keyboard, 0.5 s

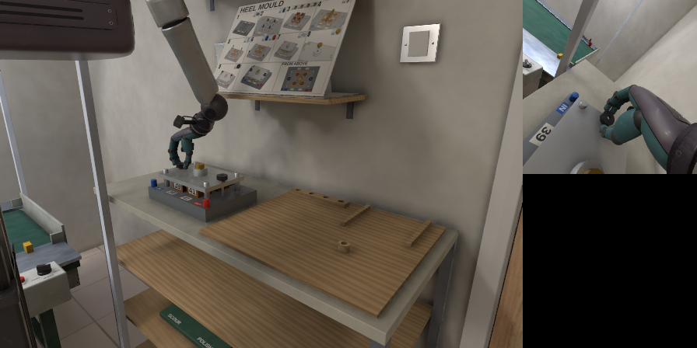R -260 275 1032, -14 98 11, -77 -18 61, 28, tips 15 25 124, 24 68 125, 6 68 126, -10 40 66, -21 39 60. Base. Camera 380, 0 29 96, 100 1 0

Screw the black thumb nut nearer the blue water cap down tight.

> a1 w1 i1 e32 x17 thumb 2 11 -2 index -1 -5 -1 middle 0 -3 -1 ring 0 0 -2 little 0 0 -2
